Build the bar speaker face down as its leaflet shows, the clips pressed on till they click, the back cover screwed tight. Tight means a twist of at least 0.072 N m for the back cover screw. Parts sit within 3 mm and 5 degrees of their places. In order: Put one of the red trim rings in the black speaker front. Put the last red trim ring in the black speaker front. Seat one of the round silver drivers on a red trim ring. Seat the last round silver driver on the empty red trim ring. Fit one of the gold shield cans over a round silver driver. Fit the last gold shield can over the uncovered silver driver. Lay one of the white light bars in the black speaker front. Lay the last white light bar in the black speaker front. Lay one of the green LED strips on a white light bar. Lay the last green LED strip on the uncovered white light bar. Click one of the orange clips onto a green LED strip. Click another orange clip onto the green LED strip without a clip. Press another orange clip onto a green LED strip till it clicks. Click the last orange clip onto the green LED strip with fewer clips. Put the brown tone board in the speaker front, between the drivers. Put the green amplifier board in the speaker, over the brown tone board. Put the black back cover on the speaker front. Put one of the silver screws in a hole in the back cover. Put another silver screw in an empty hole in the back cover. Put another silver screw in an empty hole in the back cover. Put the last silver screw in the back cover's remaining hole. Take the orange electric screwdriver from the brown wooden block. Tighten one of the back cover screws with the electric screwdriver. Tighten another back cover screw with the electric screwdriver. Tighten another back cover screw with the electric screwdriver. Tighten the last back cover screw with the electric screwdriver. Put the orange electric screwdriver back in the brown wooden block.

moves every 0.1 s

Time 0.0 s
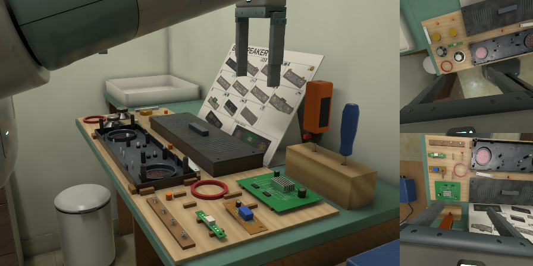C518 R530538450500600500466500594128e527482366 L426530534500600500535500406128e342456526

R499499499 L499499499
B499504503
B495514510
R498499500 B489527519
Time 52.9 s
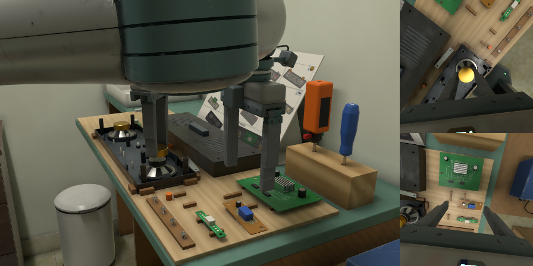C518 R520574405500600500543500410106e494504324 L475577446500600500467500406045e435507520

hold
L498504500501500500500
L497510500502500501500
L497515501
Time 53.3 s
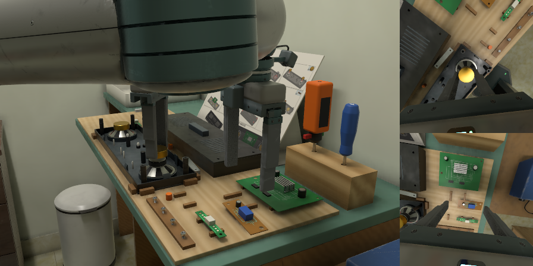C518 R520574405500600500543500410106e494504324 L475578445500600501467500406045e435508520

L498517500
L499513500
hold
hold
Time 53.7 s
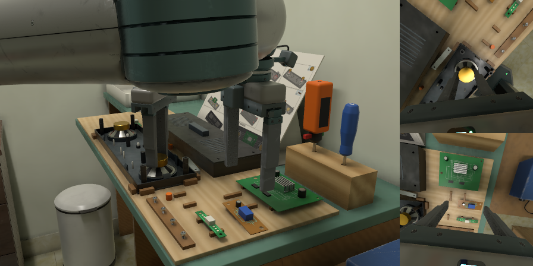C518 R520574405500600500543500410106e494504324 L475583445499600502467501406045e435510519

hold
hold
hold
L498499501500500500510
L498499501500500500505
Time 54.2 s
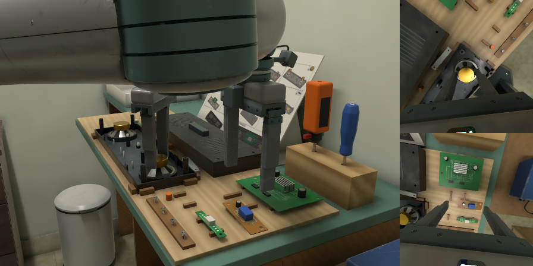C518 R520574405500600500543500410106e494504324 L475583445499600502467501406055e435511519

hold
L499499500
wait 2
L498484503499500499500
R498498503 L497471510498499499500
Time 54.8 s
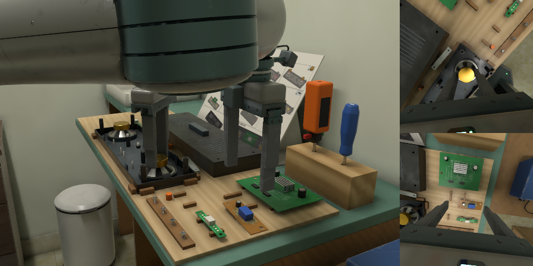C518 R520574405500600500543500410106e494504324 L475582446499600501467501406050e435510520

R492498514 L493470529499496499500
R485498528 L490480548499493499500
R478498543 L488491563500491500500e472495551
R474498553 L487496570500490500480e468497553
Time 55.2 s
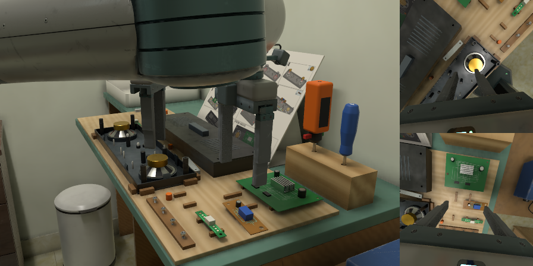C518 R517573412500600500543500410106e497503330 L473575457500600500473500404050e429506531

R471498558 L486498572500489500500e465498552
R469498559 L485499572500489500500e462501551
R469498560500500500500 L485499572500489500500e459502550
R469497560 L486499572500489501500e458500546
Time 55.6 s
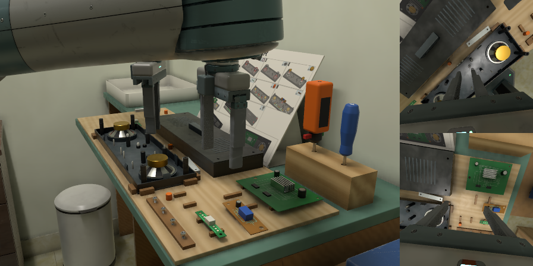C518 R508573430500600500543500410106e504500346 L469575480501600500484500401030e417506548

R469498560e514492563 L486499573500489501500e457501543
R469499560e511493563 L486499573500489500500
R471502556e508494561 L486499572501490500500
R473507551 L485500572501490500500
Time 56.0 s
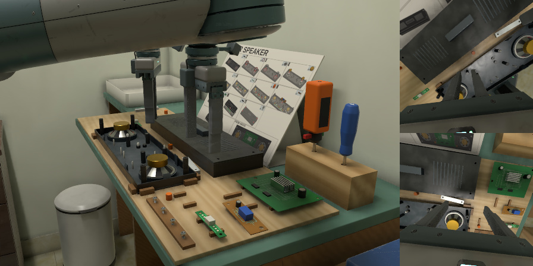C518 R499573449500600499543499410106e508497366 L465575503500600499496499400030e403506562

R480513537 L486499572501490500500
R487517524 L486499572500489500500
R493514512 L486499572500489500500
L486499572501489500500
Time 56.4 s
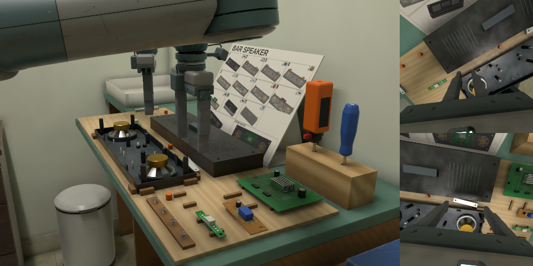C518 R494578459500600499543499410106e509499377 L462575526500600499508499400030e389507572

L486499572501489500500e462500519
L487499572501489500500e465498516
L487499572501489500500
L487499572501490500500
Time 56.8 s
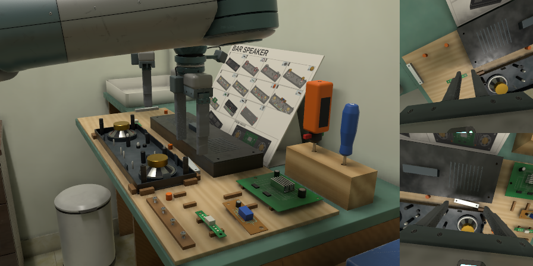C518 R494579460500600500543500410106e509499377 L458575549500600500520500402030e377507577

L486499572501490500500
L486499572500489500500
L486499572500489500500
L486499571501489500500e486500504
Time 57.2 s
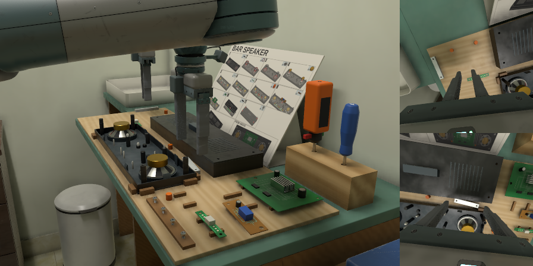C518 R494579460500600500543500410106e509499377 L454575572500600499531499405030e369508581

L486501569501489500500
L488504563501490500500
L491511548501493500500
L493517531
